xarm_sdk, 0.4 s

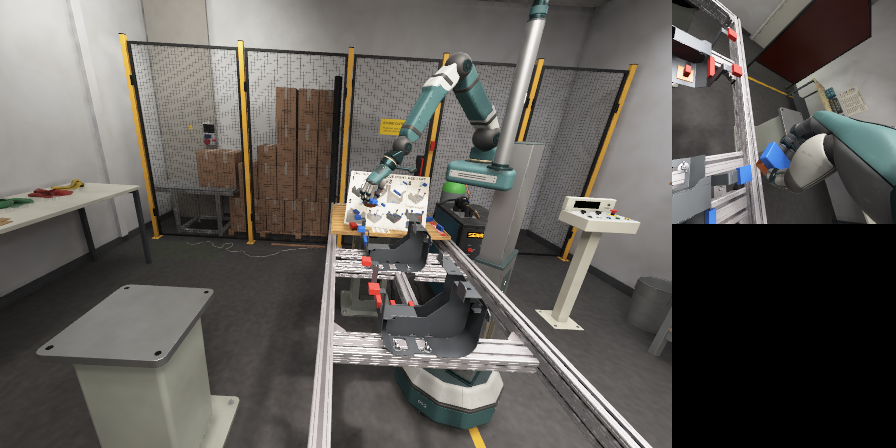R 280 513 245, 23 -3 -97, 12 99 0, 25, tips 16 27 124, 22 67 125, 4 67 126. Base. Camera -346 1391 517, 64 -69 -34, -72 -69 5
arm.set_servo_cartesian([280.5, 513.1, 245.2, 179.9, 13.2, 173.3])
arm.set_gripper_position(217)
arm.move_thumb(15.8, 27.4, 124.4)
arm.move_index(21.9, 66.7, 125.3)
arm.move_middle(4.1, 67.2, 125.6)
base.move(0.0, 0.0, 0.0)

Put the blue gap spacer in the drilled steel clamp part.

arm.set_servo_cartesian([279.4, 513.0, 245.9, 179.9, 13.2, 173.2])
arm.set_gripper_position(84)
arm.move_thumb(16.7, 47.4, 118.5)
arm.move_index(21.0, 53.4, 121.5)
arm.move_middle(4.4, 59.7, 122.4)
base.move(-27.9, 1.0, -3.7)
